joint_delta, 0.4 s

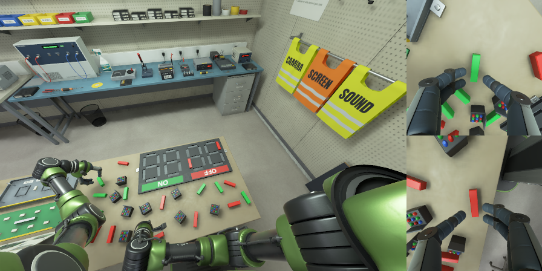R joints -83 5 104 -36 -92 -119, 201 204 850, -1 0 -100, -97 -25 1, 30, tips 0 -24 145, 12 23 147, -12 23 146. L joints 42 33 63 40 -99 89, 552 556 849, -1 0 -100, 58 -81 0, 30, tips 0 24 145, 12 -23 146, -12 -23 146. Torso joints 624. Base. Camera 109 -11 1626, 64 -12 -76, -19 -98 0

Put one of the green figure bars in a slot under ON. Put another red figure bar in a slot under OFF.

R501497503500501500501t500499500i500500500m500500500 L498498505500499503501t500500500i500500500m500500500 B500500500
